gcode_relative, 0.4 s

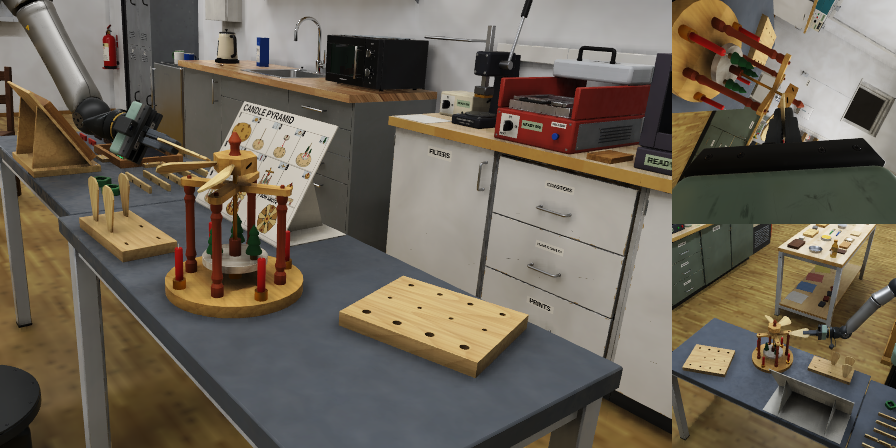R 386 -598 242, 39 -91 -14, 52 9 85, 3. Base. Camera -87 -1744 494, 58 75 -31, 80 -60 5

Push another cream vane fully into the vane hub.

G91 G1 X7.0 Y-35.2 Z2.2 A-4.8 B-5.0 C-6.3 S0.1
